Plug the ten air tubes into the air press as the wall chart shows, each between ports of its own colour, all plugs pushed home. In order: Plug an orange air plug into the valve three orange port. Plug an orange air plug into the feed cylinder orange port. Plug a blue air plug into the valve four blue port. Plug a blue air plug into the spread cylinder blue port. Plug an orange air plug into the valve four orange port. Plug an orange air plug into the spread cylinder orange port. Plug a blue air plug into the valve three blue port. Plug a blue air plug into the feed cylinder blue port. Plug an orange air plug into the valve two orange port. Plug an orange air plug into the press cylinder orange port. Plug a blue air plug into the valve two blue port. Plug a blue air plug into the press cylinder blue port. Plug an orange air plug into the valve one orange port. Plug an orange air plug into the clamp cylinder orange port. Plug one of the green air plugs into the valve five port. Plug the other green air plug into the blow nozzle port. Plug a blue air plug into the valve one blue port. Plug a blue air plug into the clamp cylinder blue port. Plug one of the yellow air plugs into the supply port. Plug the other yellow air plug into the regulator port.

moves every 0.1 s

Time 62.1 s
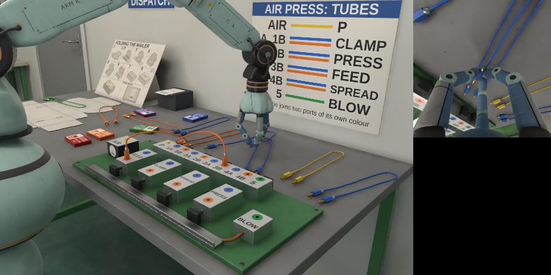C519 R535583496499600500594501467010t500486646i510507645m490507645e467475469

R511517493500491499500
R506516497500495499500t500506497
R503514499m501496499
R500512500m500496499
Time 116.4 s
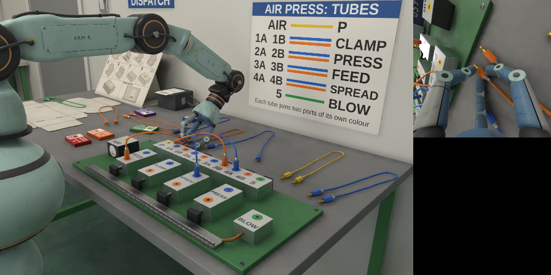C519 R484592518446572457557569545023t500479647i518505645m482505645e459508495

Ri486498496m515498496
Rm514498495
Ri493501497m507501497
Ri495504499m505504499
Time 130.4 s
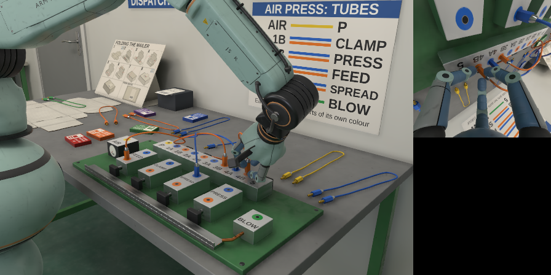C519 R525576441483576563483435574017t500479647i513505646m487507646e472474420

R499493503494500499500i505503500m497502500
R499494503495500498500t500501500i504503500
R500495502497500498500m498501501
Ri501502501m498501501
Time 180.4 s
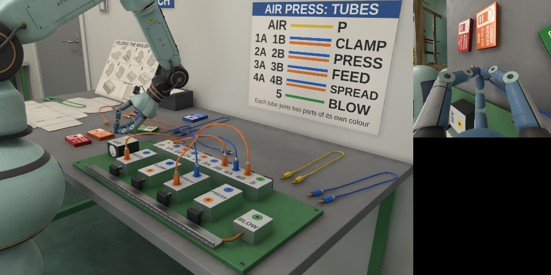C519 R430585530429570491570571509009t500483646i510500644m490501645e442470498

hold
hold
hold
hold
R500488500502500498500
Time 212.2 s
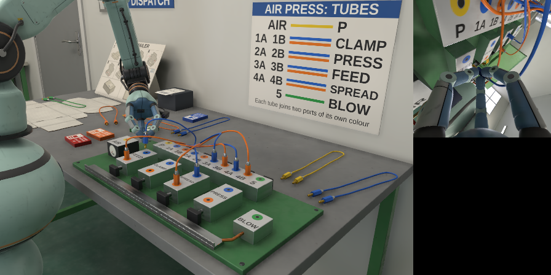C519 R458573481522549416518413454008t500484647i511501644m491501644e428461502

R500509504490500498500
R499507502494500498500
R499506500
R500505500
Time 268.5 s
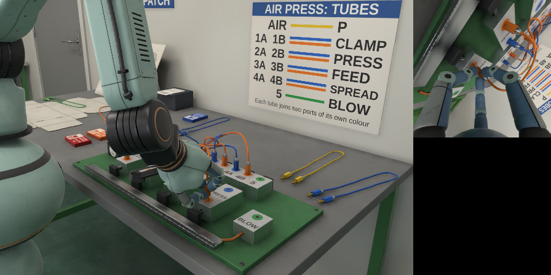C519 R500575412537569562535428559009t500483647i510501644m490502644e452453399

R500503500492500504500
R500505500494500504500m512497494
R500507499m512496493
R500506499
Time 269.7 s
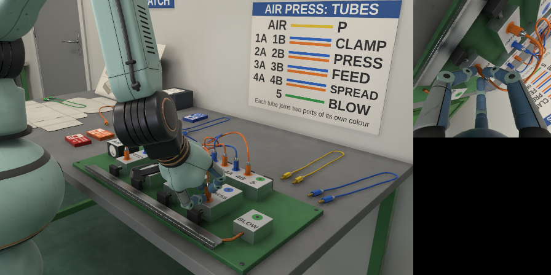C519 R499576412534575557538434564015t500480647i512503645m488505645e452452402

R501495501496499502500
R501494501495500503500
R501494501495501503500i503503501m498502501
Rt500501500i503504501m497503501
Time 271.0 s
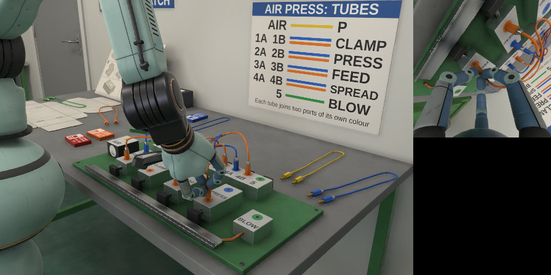C519 R500574412531580552541440568006t500484647i509502643m492502643e450448407

Ri485496490
hold
Ri485497491
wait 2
R502503502
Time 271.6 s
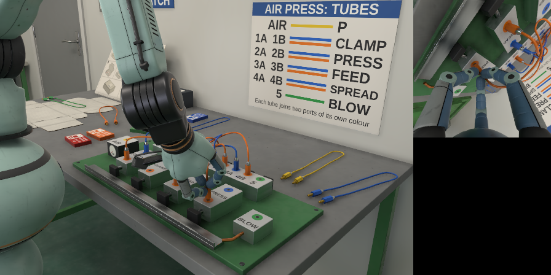C519 R500574412531580552541439568006t500484647i509501643m492502643e450448407

R503505503
R502508502
R500511500
R499512499
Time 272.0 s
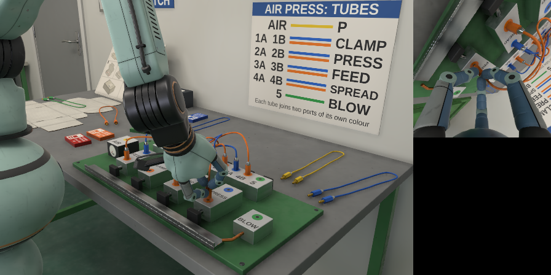C519 R500575413531579552541439568007t500484647i509504643m492504642e451449406

R500512499
R503511501
R504508502
R501509503
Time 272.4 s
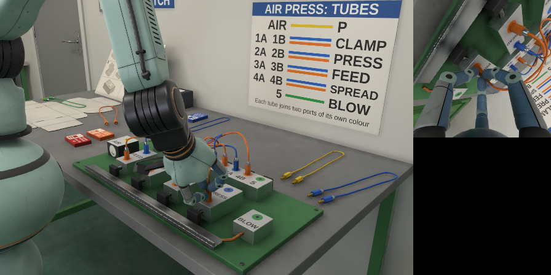C519 R500577412531579553541439568007t500484647i509504642m492504642e452450406

R498509503
R498509501
R500509500499499501500
hold
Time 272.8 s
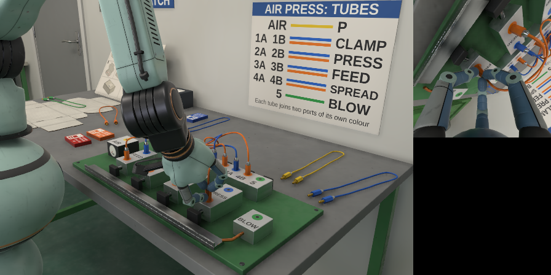C519 R500577412531579552540439568008t500484647i509505642m491506642e452450406

hold
R501503501t500495500i506503503m494503503
R500499501i513507506m487506506
R500498501t500495500i515508506m485508506
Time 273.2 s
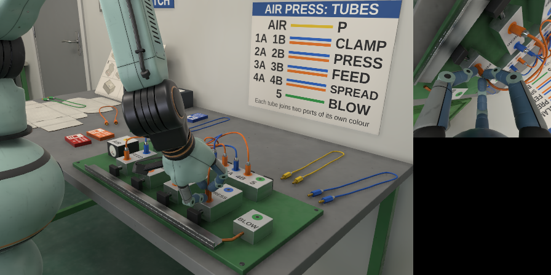C519 R500577412530580552540440569015t500481647i512507644m488507644e452449406

R500498500i511506504
R500497498i502501500m498501501
R499495497i498499499m503499499
R497492495i497498499
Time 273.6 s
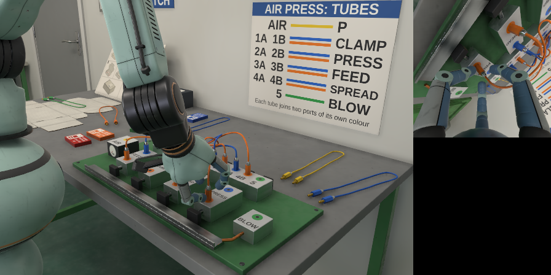C519 R500575411530580552541440569030t500479647i521512647m479512648e451448406

R496487493
R495481491
R494475489
R494467491
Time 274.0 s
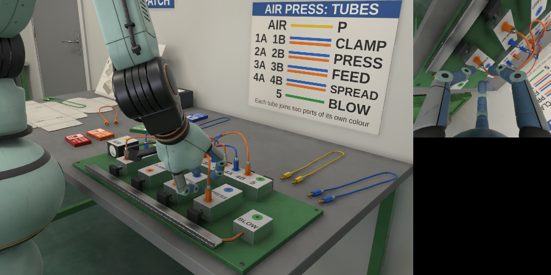C519 R498567408530580552540440569027t500479647i519510647m481511647e445443406

R495460496
R492464513
R489473531
R487482541
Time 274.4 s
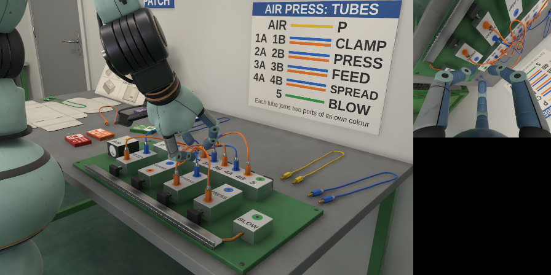C519 R494552413530580551541440569027t500479647i519510647m481511647e435433415

R486489545
R485494545
R485495545
R485496545
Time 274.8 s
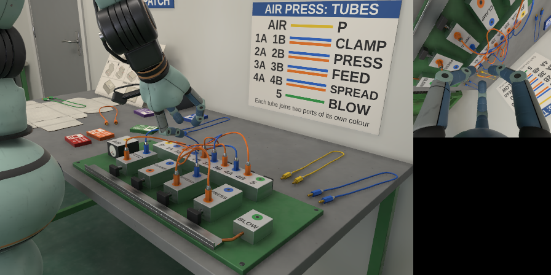C519 R487548433530580552541440569027t500479647i519510647m481511647e426427428

R485497545
R486498541
R488498534
R493499520
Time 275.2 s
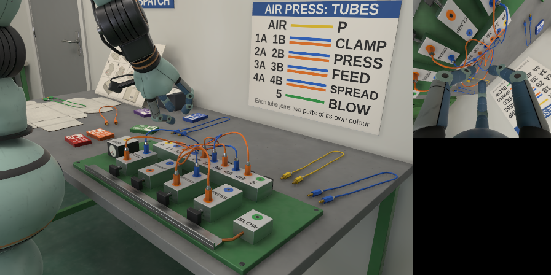C519 R481547451530580552541440569027t500479647i519510647m481511647e419424437

hold
hold
hold
hold
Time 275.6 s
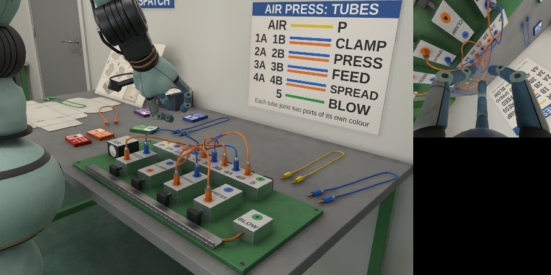C519 R481547453530580552541440569027t500479647i519510647m481511647e419424437

Rt500491503i507505503m493504503
Rt500472505i524514505m476514505
Rt500452503i541524503m460523503
Rt500452498i544526498m456525498
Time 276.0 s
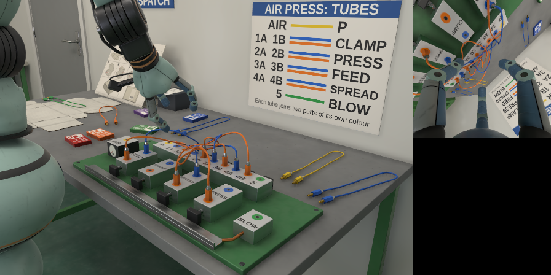C519 R481547453530580552540440569092t500444652i546527653m454527652e419424437

Rt500465495i533519495m467519495
Rt500482495m482510495
Ri507504497
hold
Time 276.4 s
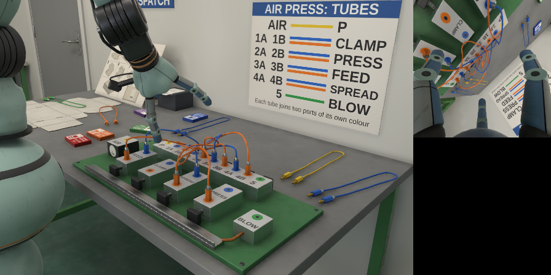C519 R481547453530580552540440569142t500418647i571541647m430541647e419424437

Ri500500499m500500499
R500494502t500514500i490494499m510494499
R500486506498499499500t500513500
R500483513497496499500t500512500i491495500m509495500
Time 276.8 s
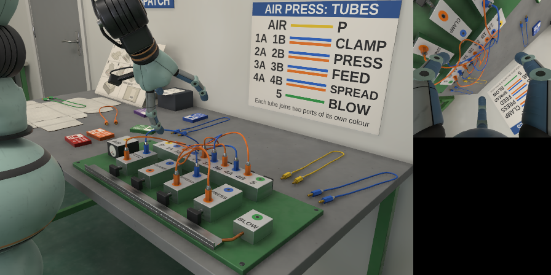C519 R481543455530581551539441571125t500430647i561535647m439535647e415422439

R500485520496495499500t500506500i491495500m510494500
R500488527495494498500t500505500i490494500m511494500
R500490532494493498500t500505500i490494500m510494500
R500492536493491498500t500506500i491495500m510494500
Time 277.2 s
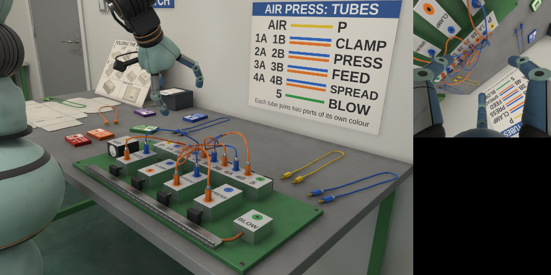C519 R481538467527584547530447579105t500436647i551529647m450529647e407421443

R500495538493491497500t500507500i490494500m510494500
R500497538493490497500t500508500i490494500m510494500
R500498538493489498500t500508500i490494499m510494497
R500499538493490498500t500509499i490494494m510494492
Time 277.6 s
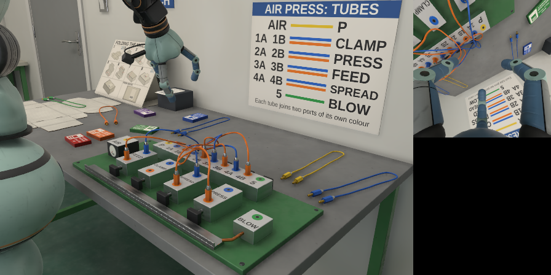C519 R480537484523588540515456588081t500445647i540523646m462522645e405421446

R500499537493490498500t500509499i490494490m510494489
R499499537493489498500t500508500i489494487m511494489
R499499536493489498500t500512494i490494491m510494493
R500499536493489499500t500512491i490495495m510495496
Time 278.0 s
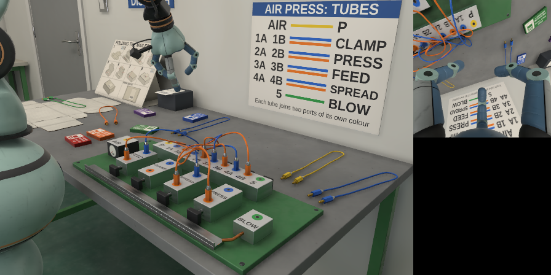C519 R480537500520592533499466594052t500458644i527515634m474515634e408422450

R500499535494489499500t500512488i491495498m508495498
R500500535494488499500t500512491i495497499m505497499
R500501535494488500500t500509495i496497500m503498500
R500502535494488500500t500507498
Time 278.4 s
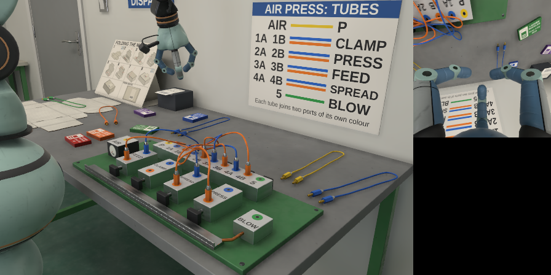C519 R480537516515595526482476595033t500472633i520511633m481511633e413425457

R499503535494489500500t500505499i498499500
R499505534494489500500t500505500
R500507535494488500500t500505500
R500511533494488500500t500503500
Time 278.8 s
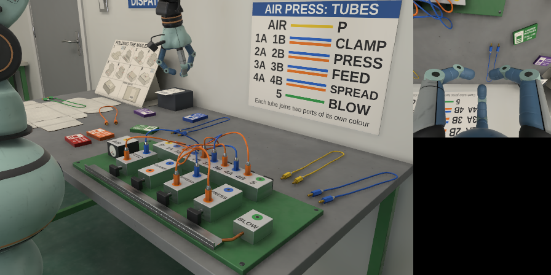C519 R480540531511598519465486593028t500478633i519511633m481511633e419430467

R500516532494488501500
R500521529495489501500
R500525526495489501500
R499528523495488501500
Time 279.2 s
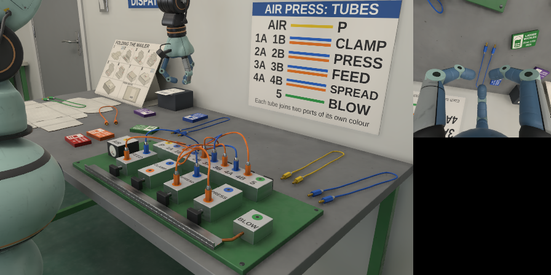C519 R479550543507599511450494586027t500478633i519511633m481511633e426439479

R499531519495488501500
R500535515495489502500
R500537510496490502500
R500535506497490501500
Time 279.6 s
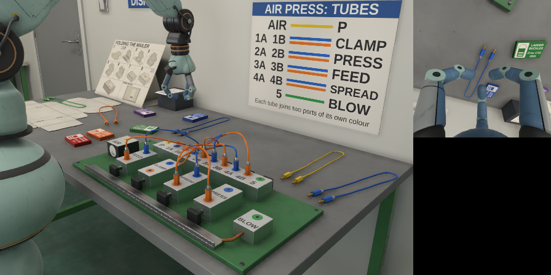C519 R479565549503600505436498577027t500478633i519511633m481511633e432451490

R500533504497491501500
R500531502497493502500
R500529501498494501500
R500526500499496500500
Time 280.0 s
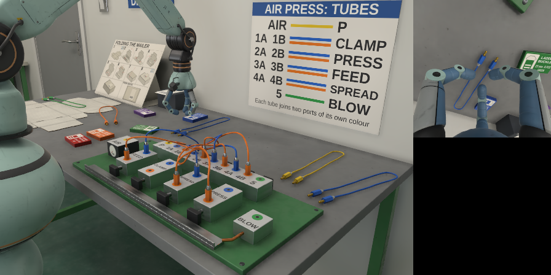C519 R479579549500600501428500569027t500478633i519511633m481511633e436461496

R500521499499498500500
R500514500
R500506500
hold
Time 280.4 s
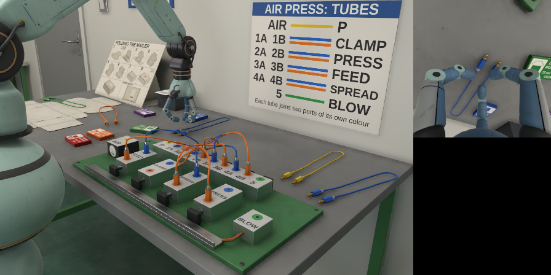C519 R479584549500600500427500569027t500478633i519511633m481511633e438465498

hold
R500502500
R499510499
R498518498500499500500
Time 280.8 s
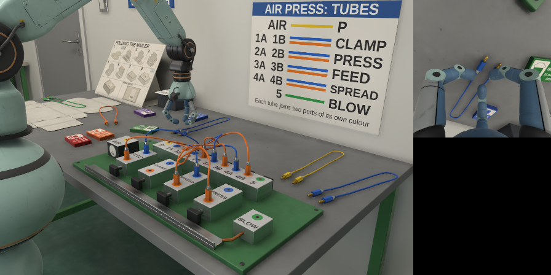C519 R479587549500600500427500569027t500478633i519511633m481511633e438466498

R498520498
R499517499
R499514500
R500513500
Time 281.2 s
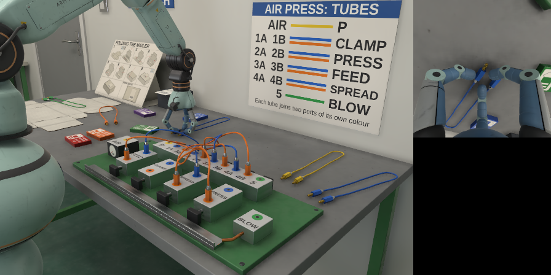C519 R478594549500600500427500568027t500478633i519511633m481511633e440470500

R500511500
R500508500
R500504500
hold
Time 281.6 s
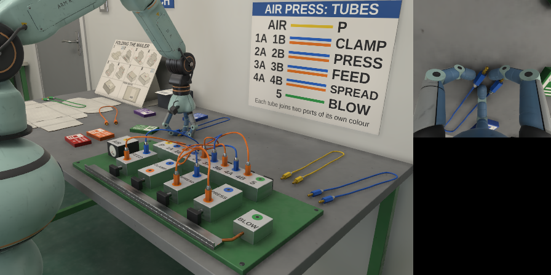C519 R478596549500600500427500568027t500479633i518511632m481511632e440472501

hold
Rt500504500i496498500m504498500
hold
Rt500504500
R500501500t500504500i496498500m504498500
Rt500499500i501500500m504498500
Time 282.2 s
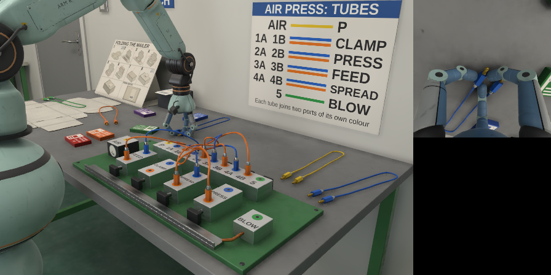C519 R478596549500600500427500568019t500482632i515509632m485509632e440472501

Rt500500499i499499499m501499499
Rt500503497i495497496m505497496
Rt500507496i490494494m508495494
Rt500508496i490494494m509495494
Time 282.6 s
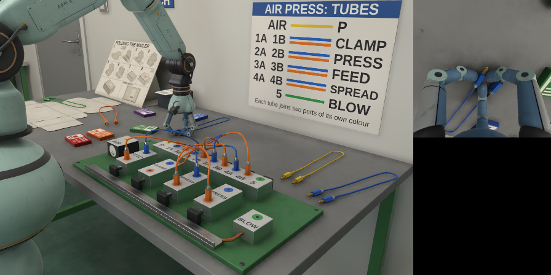C519 R478597549500600500427500568015t500483631i512508630m487508631e440472501

Rt500505498i496497499m505496497
Rt500505498i500497501m504495498
Ri502497501m501495499
Rt500506497i501496500m502494498
R500499500t500508495i499496498m503493496
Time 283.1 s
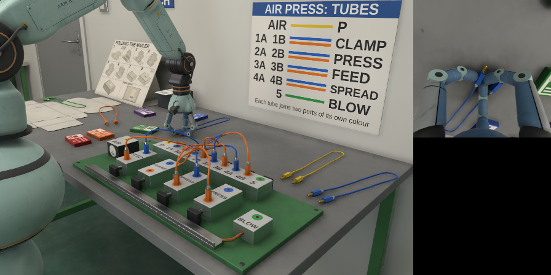C519 R478596549500600500427500568012t500483632i509507630m490508630e440472501

R500496500i498495498m504492496
R500491500t500510495i497494498m505491496
R500487499t500508496i499495499m503493497
R502482496500503500500t500506498i503497501m499495500
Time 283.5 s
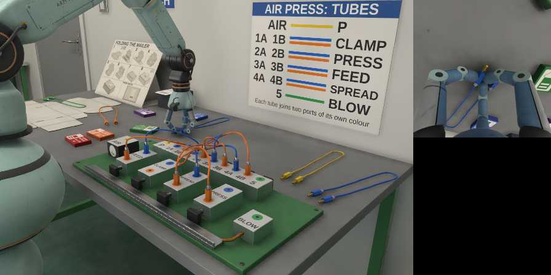C519 R478593549500600500427500568011t500484632i509507631m490507631e439470500

R505475492500509500500
R507470487500514500500
R508470482500517501500
R510471480500518501500
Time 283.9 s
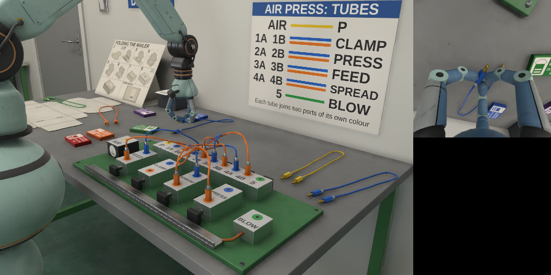C519 R481581543500600500441500581012t500484632i511507632m489507632e438460494

R511474479499518500500
R511476479499518500500
R511476479500518500500
R511478479500519500500
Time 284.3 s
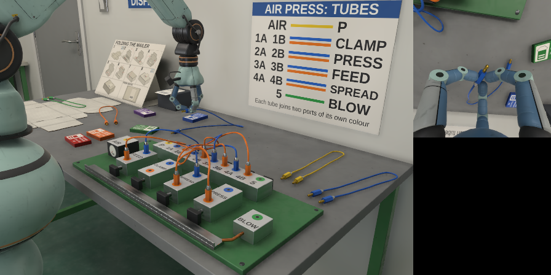C519 R486569533500600500466500594012t500484632i511507632m489507632e438452486

R510479480499519500500
R510480480499518500500
R510480480500518500500
R510481480500518500500
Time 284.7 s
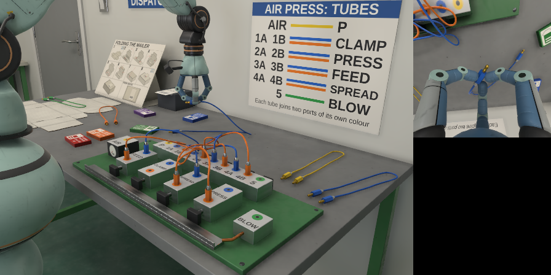C519 R490560524500600500494500600012t500484633i511507632m489507632e437446479

R510481480500518500500
R510481481500518500500
R510482481499518500500
R510482481499518500500
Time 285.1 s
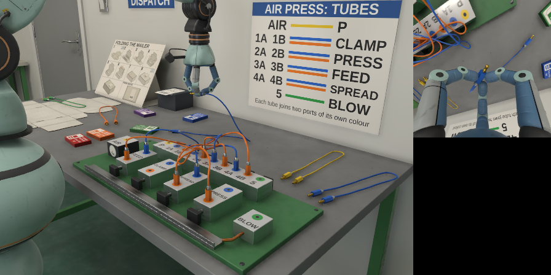C519 R495552516500600500522500598012t500484633i511507632m489507632e436442473

R510482481500518500500
R509482482500518500500
R509483482500518501500
R510483482500518500500
